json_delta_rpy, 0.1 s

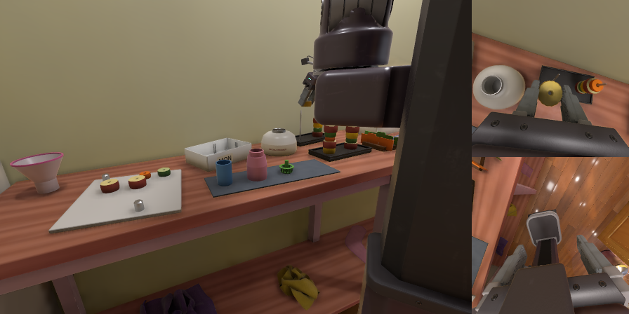R 327 -124 1107, 0 0 -100, 0 -100 0, 94. L 526 374 1048, 27 47 -84, 86 -51 -1, 40. Base. Camera -460 147 1141, 82 48 -31, 49 -87 -5

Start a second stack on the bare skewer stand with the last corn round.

{"left": {"position": {"x": 2.1, "y": -1.7, "z": -0.3}, "grip": 0.32}}
